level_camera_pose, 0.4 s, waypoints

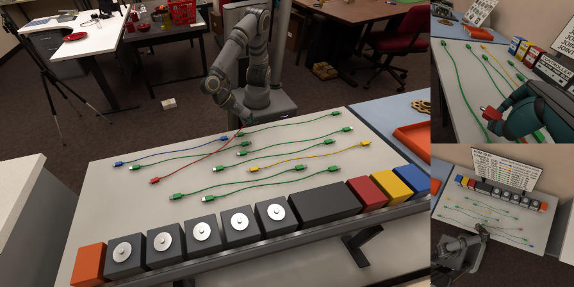R 86 537 621, 29 91 29, 70 0 -72, 5, tips 14 27 104, 13 53 105, 5 37 55. Base. Camera 611, -7 72 69, 100 9 0
R522634405529591529570500428005t500500500i500500500m500500500 B500500500

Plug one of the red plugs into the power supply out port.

R521634405529591529570500428000t500504499i501496499 B498595502
